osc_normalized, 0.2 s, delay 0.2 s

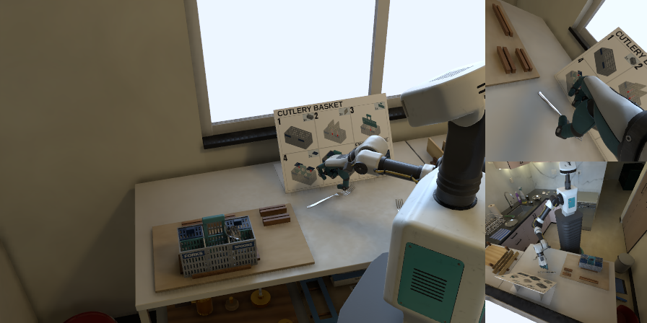R 463 -522 89, 15 3 -99, 98 -14 14, 29, tips 16 16 107, 16 77 107, 6 43 75, -10 40 66, -21 39 60. Base. Camera -132 721 1129, 51 -65 -56, -82 -57 -7

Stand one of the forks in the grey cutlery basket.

[-0.028, -0.152, -0.109, 0.084, 0.037, -0.173, 0.40, 0.000, 0.000, 0.000, 0.000, 0.000, 0.000, 0.000, 0.000, 0.000, 0.000, 0.000, 0.000, 0.000, 0.000, 0.000, 0.000, 0.000, 0.000]
